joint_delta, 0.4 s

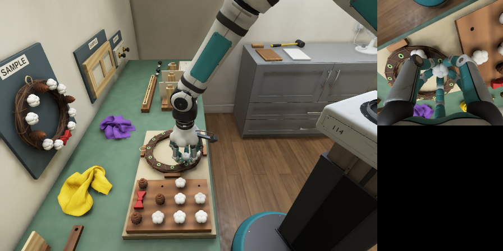R joints 38 47 104 0 29 -28, 469 -320 97, 0 0 -100, 99 -16 0, 29, tips 0 -22 146, 22 -7 146, 14 19 146, -13 18 146, -21 -7 146. Torso joints 864. Base. Camera 657 154 649, -31 -72 -62, -92 40 -1

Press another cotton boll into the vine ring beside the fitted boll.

R500548480499472501485t500517491i478509487m486479486r514479486l524509485 B500500500
